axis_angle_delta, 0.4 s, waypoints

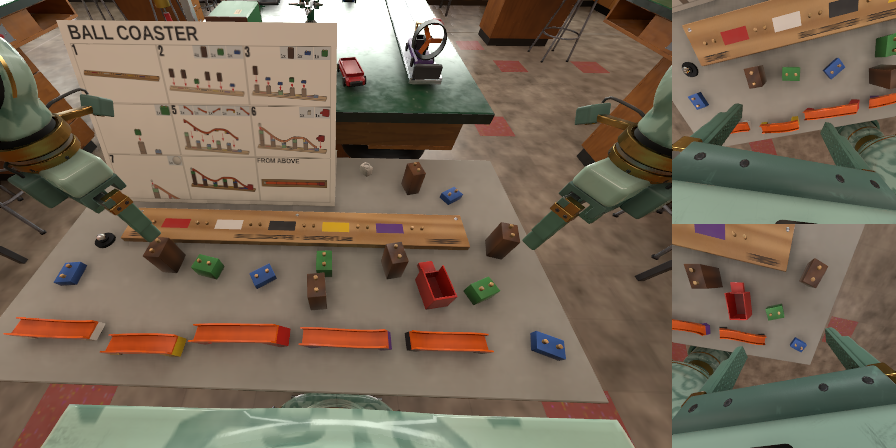R 385 -336 1006, -1 -1 -100, 41 -91 0, 110. L 385 334 1010, 0 0 -100, -43 -90 0, 110. Base. Head 1 54. Camera 157 2 1318, 59 1 -81, 2 -100 0

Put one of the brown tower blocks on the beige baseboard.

right position: 3.6 -1.8 -4.0; rotation: 0.00 0.02 1.00 15.6
left position: 0.1 0.0 -0.1; rotation: 0.08 0.98 -0.19 0.1
